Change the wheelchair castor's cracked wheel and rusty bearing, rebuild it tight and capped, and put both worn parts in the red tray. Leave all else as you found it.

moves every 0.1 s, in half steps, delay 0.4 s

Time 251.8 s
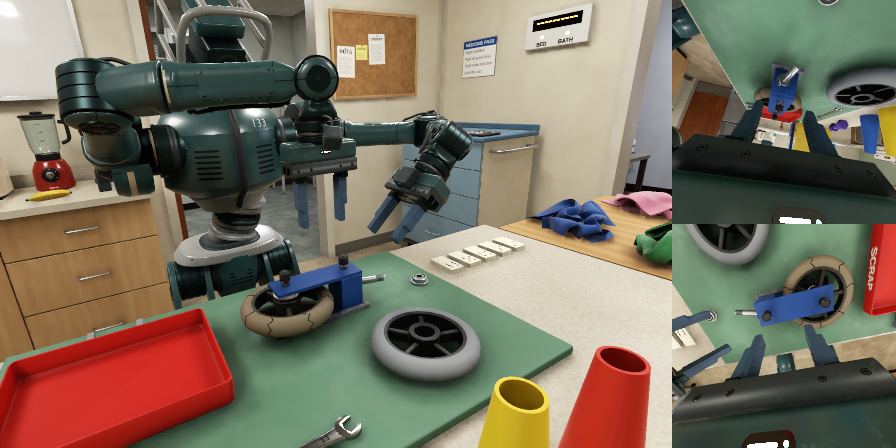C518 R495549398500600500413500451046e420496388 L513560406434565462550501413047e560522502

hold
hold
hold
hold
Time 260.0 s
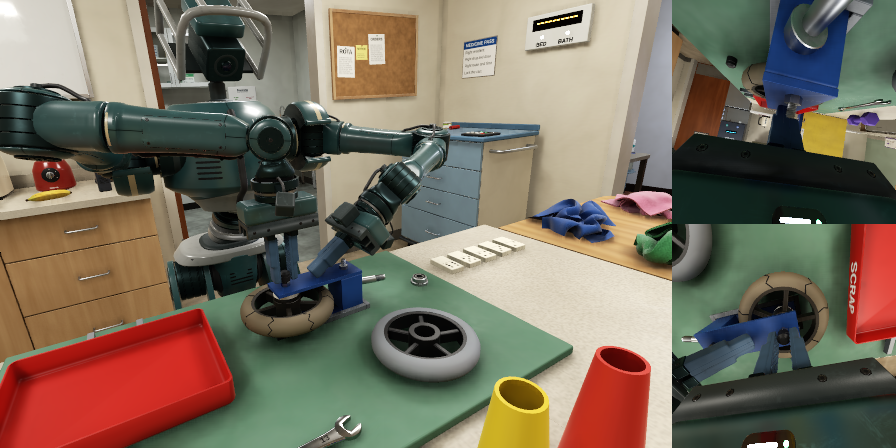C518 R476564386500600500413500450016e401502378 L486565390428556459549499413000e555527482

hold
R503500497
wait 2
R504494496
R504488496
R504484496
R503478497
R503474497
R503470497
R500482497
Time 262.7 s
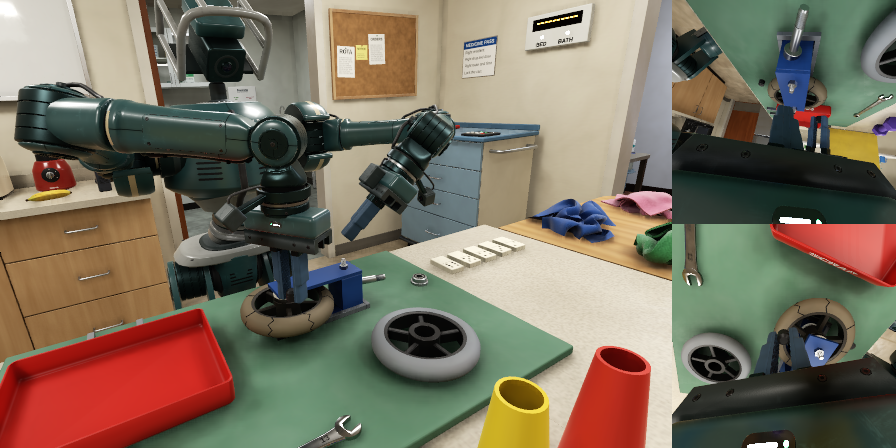C518 R482565367500600501422499562016e408502380 L505552404436577490516500401000e556515483

R505558482499598501500 L597478554495542469540
R503550492500570500500 L599478553494542470540
R500540497499538499500 L597478551491542470539e506480538
R500528500500516500500 L598478548488542470500e506480544
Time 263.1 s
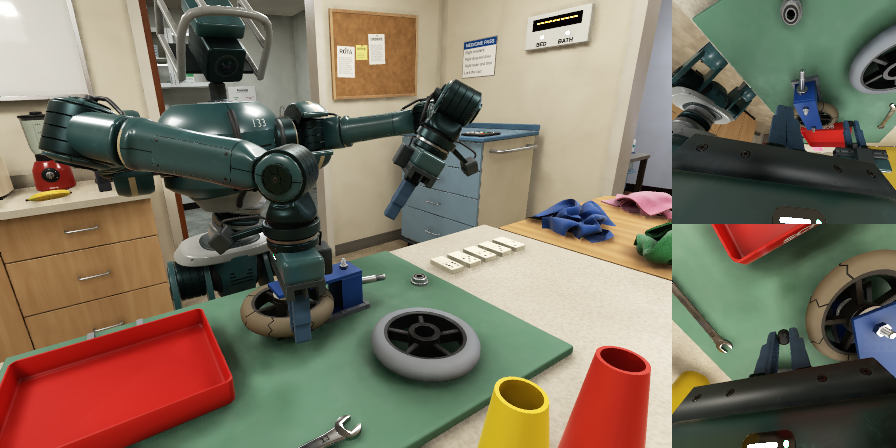C518 R484575358500600501487499599016e414507382 L525548415455589506486500401008e556510487

R500516500500504500511 L599478550487542471500
R501506501500500500500 L595480548485540473500
L589484542485538475500
L570502531486534480500
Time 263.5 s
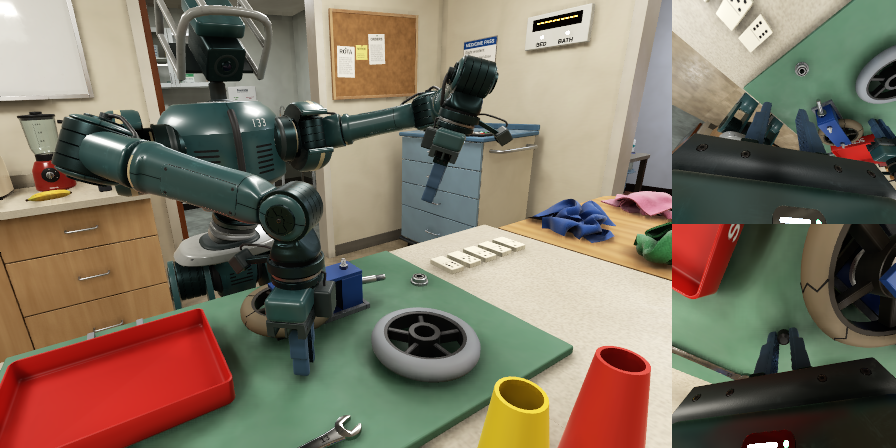C518 R485584357500600500522500598016e416512382 L546543426477597510457499410044e557506495

L548520518489526486500
L524518508493514493500
L507508502
hold
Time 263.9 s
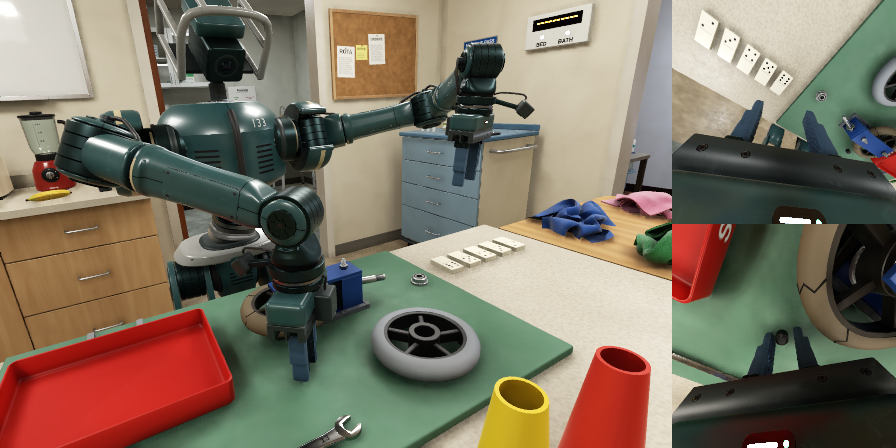C518 R485584357500600500522500598026e416512382 L564540436497600503434500425056e559507506

hold
hold
hold
L500500497
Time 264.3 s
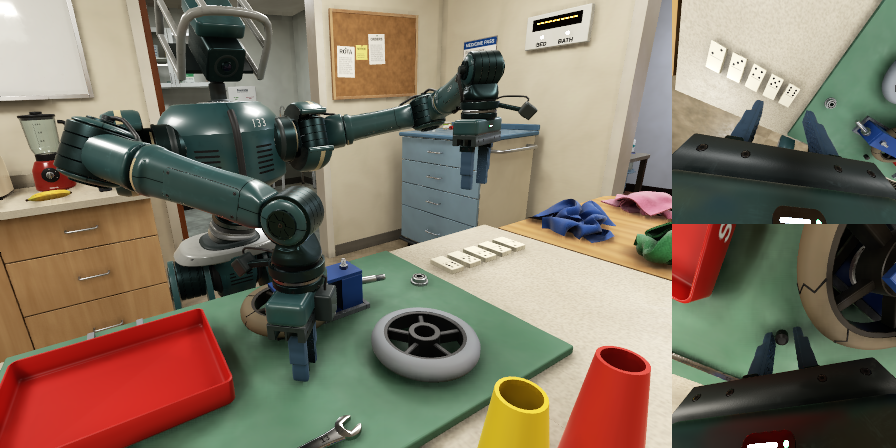C518 R485584357500600500522500598026e416512382 L567542437500600500429500429056e559509509

L502500496
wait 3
R499482499500504500500
R499458499500516500500
R497434511500550500500
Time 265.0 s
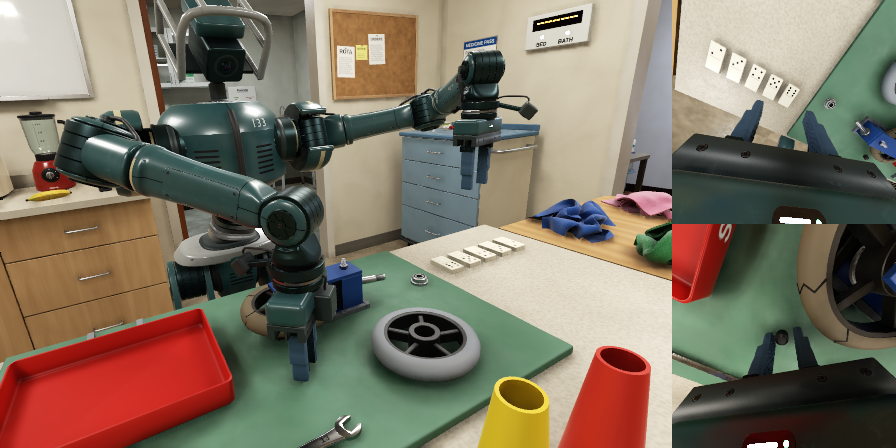C518 R485584357500600500522500598026e416512382 L567542437500600500429500429056e559509509

R491428528499584501500e483438505
R486432543499602501500e477428508
R484442553500606500500
R482450563500608500500
R481454567501608501500
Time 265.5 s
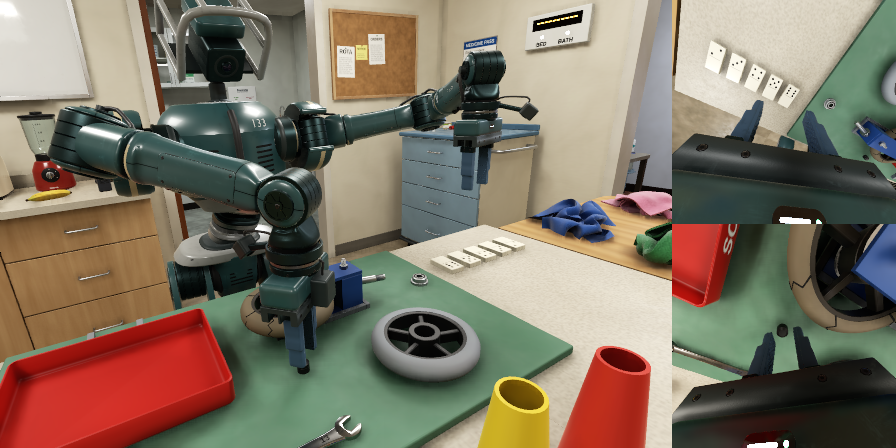C518 R484575359500600500546500589027e413503382 L567542437500600500429500429056e559509509

R481458570501608501500
R481466567501606501500
R483488557501594501500e492450527
R487510542501576501500e501466521
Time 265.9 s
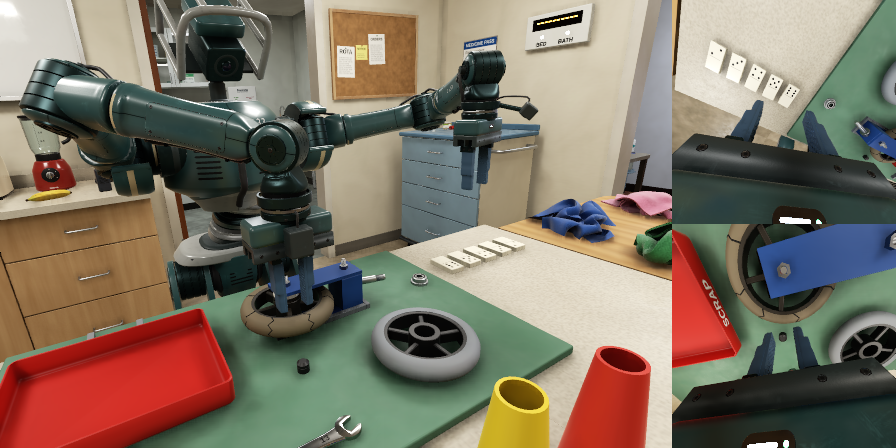C518 R481563371501600500595500532027e407489384 L567542437500600500429500429056e559509509

R494514522501546501500e502484511
R498506507e503498503
R500500500500502500500
hold
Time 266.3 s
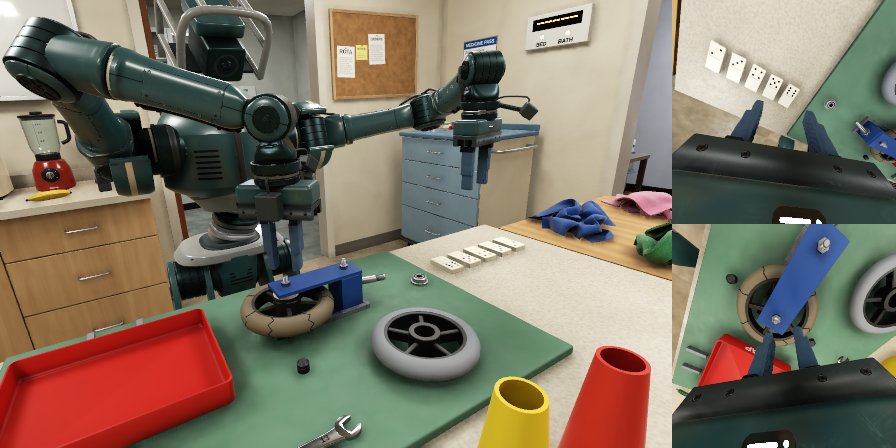C518 R477558384500600500592500462027e405479390 L567542437500600500429500429056e559509509

R500504500
R501520499
R501536499
R501534499
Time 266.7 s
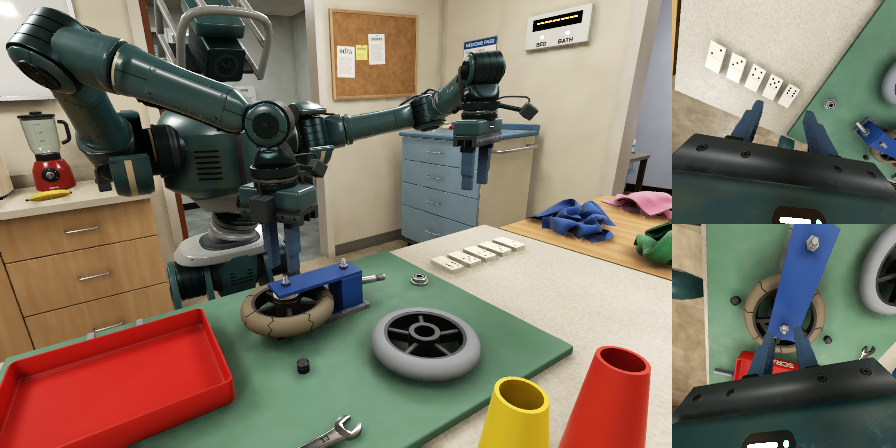C518 R476559385500600501586500450027e405478390 L567542437500600500429500429056e559509509

R500522500
R500512500
R500510500
hold
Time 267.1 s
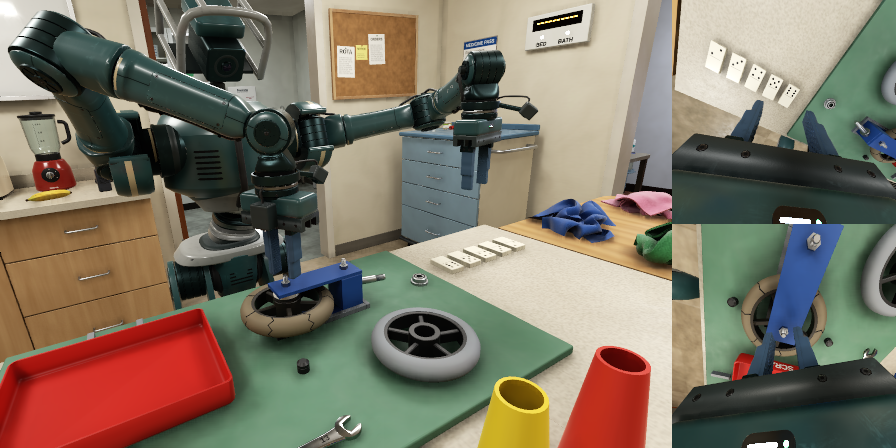C518 R476564385500600501587500450027e407481389 L567542437500600500429500429056e559509509

hold
R500500500500500500480
hold
hold
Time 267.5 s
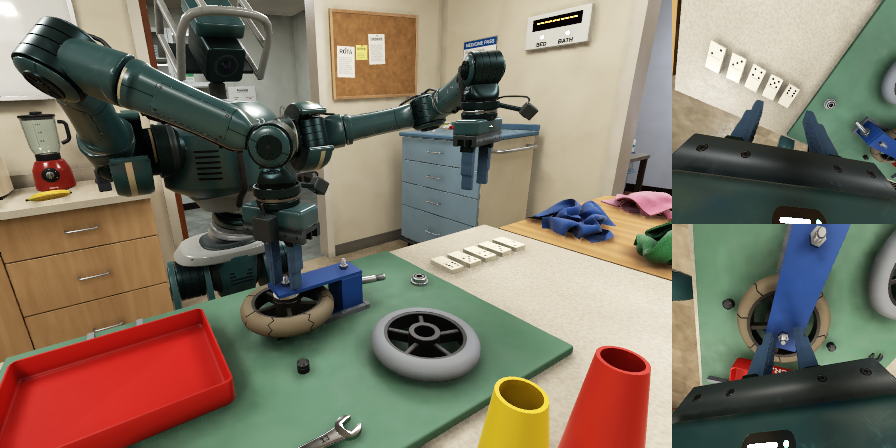C518 R476567385500600501587500450027e407482389 L567542437500600500429500429056e559509509

hold
R501500499
hold
hold
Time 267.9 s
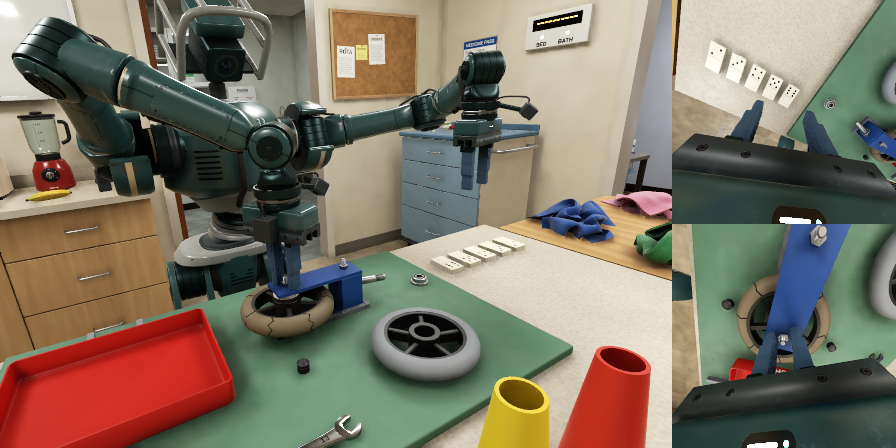C518 R476567385500600501587500450013e407482389 L567542437500600500429500429056e559509509

hold
R501500499500452500500
R501500499499404499500
R501500499500384497500
R503500497501382499500
R503500497501382499500
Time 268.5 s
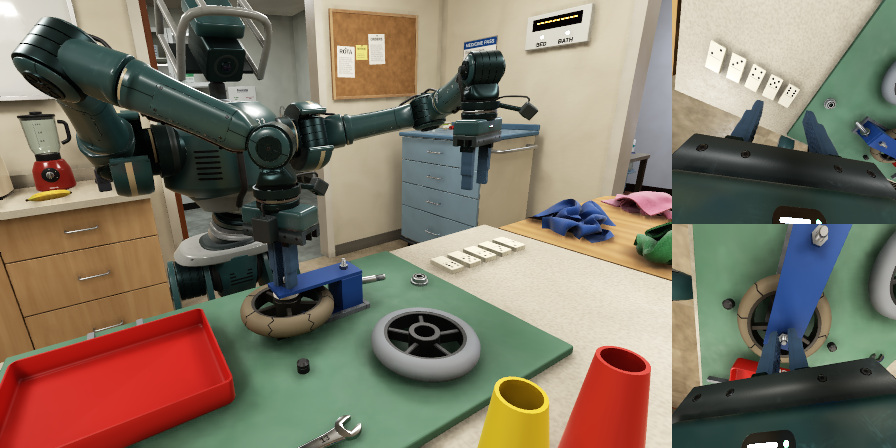C518 R476567385500600500592500461012e407483388 L567542437500600500429500429056e559509509

R503500497500384497500
R503500497500382497500e492520488
R503500497500382497500
R503500497499384499500
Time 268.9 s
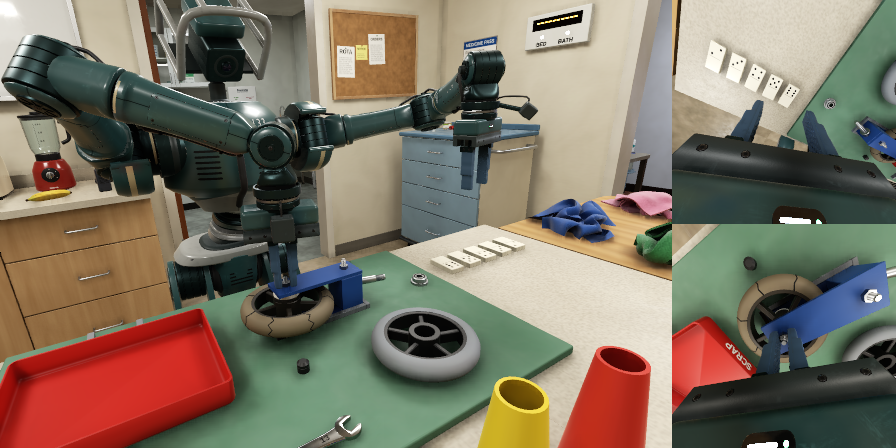C518 R476567385499600501590500544012e405489384 L567542437500600500429500429056e559509509

R503500497499382499500
R503500497501382499500
R503500497501382499500e496518493
R503500497501384499500
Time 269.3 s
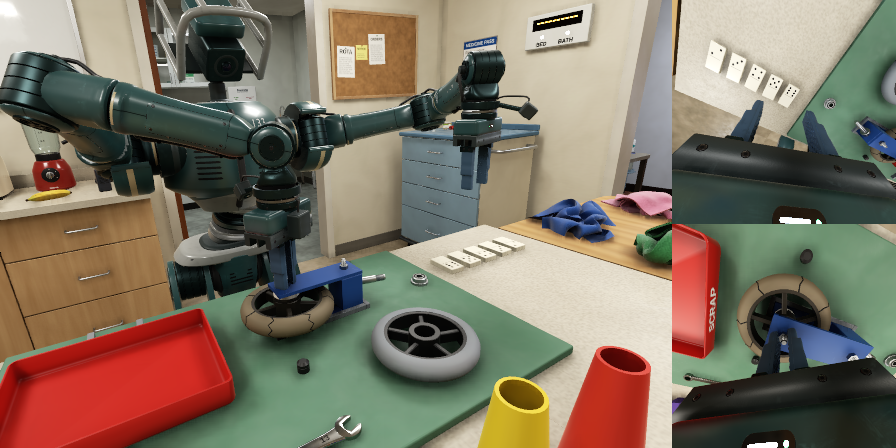C518 R476567385500600500527500596012e403493382 L567542437500600500429500429056e559509509

R501500499500382497500
R501500499500382497500
R501500499500382500500
R503500497500384500500e500510497
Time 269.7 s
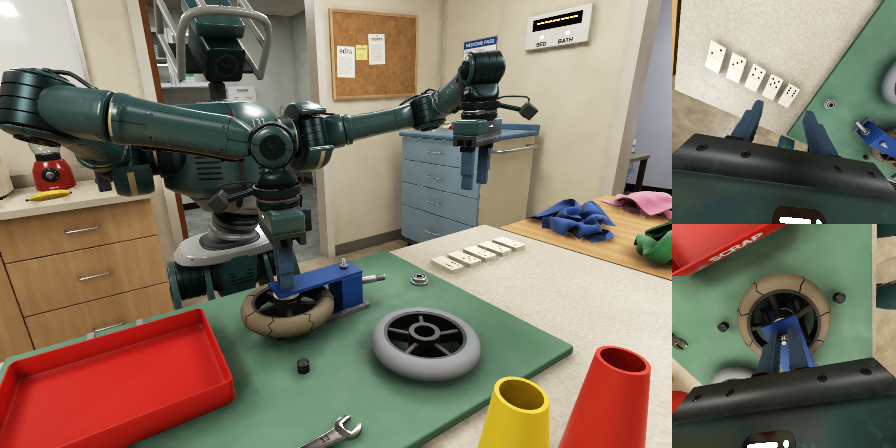C518 R476567385500600500444500583012e402497380 L567542437500600500429500429056e559509509

R503500497500384500500
R501500499500382500500
R501500499500382500500
R501500499500382500500
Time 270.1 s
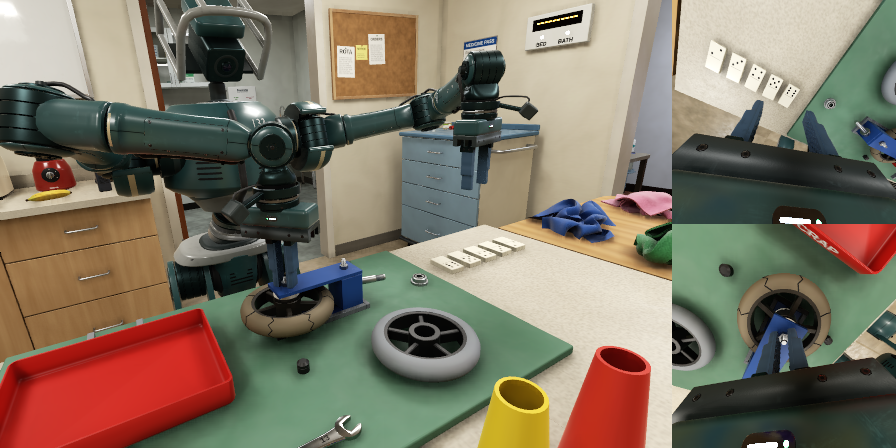C518 R476567385500600500401500513012e402501378 L567542437500600500429500429056e559509509

R501500499501388499500
R500500497501430499500
R502500496500474500500
hold
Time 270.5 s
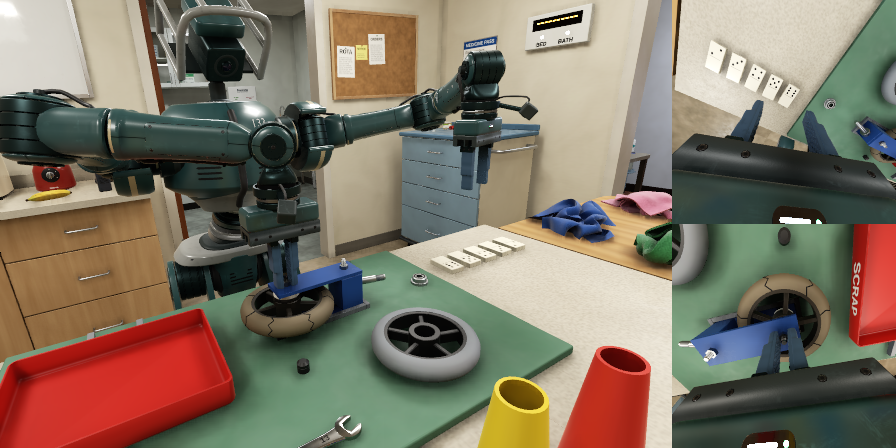C518 R476567385500600500426500433012e401505378 L567542437500600500429500429056e559509509

hold
R500500497499500499510
R500500497499500499508
hold
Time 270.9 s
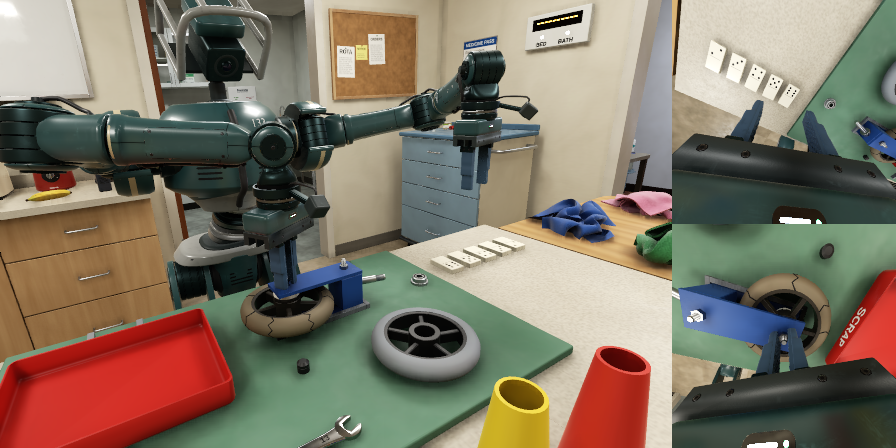C518 R476567385500600501450501414012e401506377 L567542437500600500429500429056e559509509

hold
R500500500500508500500
R500500500500548500500e503486503
R500500500499592501500
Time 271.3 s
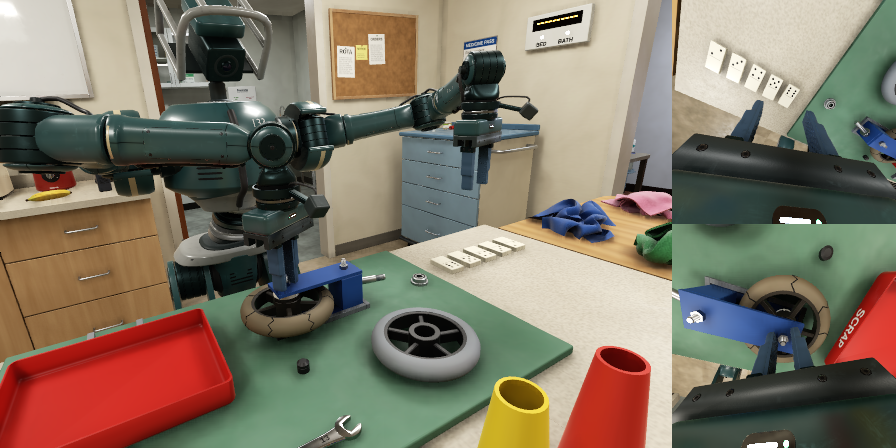C518 R476567385500600500450500413020e401506377 L567542437500600500429500429056e559509509

R501498501499614501500
R501500501500620500500
R500500500500620500500e501484504
R500500500500618500500
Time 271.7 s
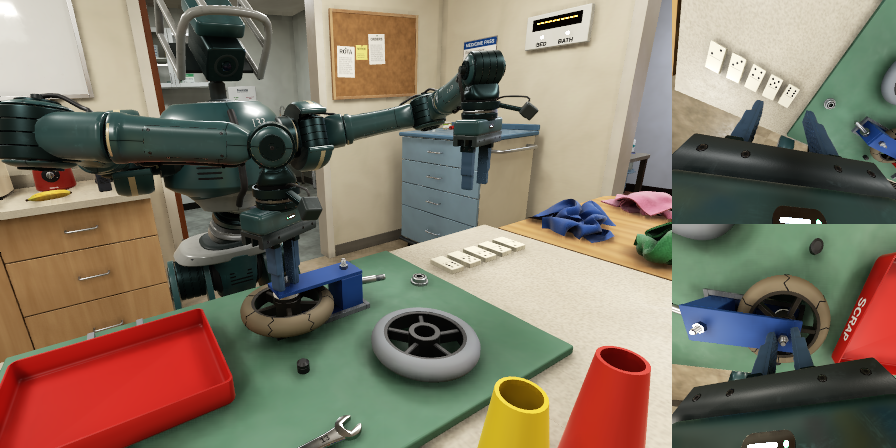C518 R476566385500600500424500435020e401504378 L567542437500600500429500429056e559508509

R500500500500620500500
R500500500500620500500
R500500500500618500500e501478507
R500500500500618500500
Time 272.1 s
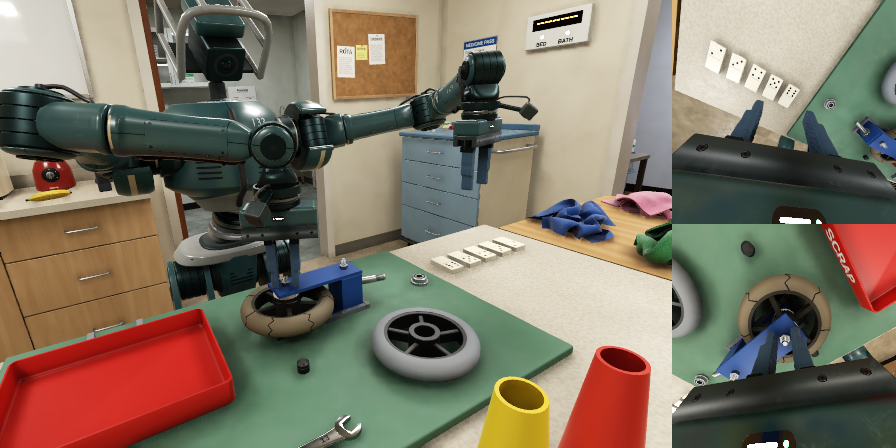C518 R476566385500600500401500516020e402501379 L567542437500600500429500429056e559509509

R500500500499620501500
R500500500499620501500 L500500500
R500500500500620500500e504476510
R500500500500618500500
